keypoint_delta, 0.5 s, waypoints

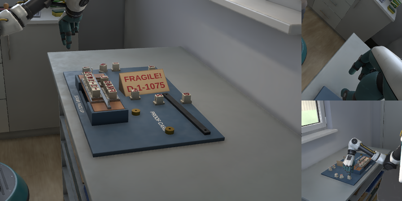R -291 429 1439, 0 100 0, -46 0 89, 19, tips 15 23 124, 16 70 125, 6 44 74, -10 40 66, -21 39 59. Base. Camera 548, 2 41 91, 100 -5 0

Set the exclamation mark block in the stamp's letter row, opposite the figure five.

R577548465500499492500500506t500496500i500504500m500500500r500500499l500500500
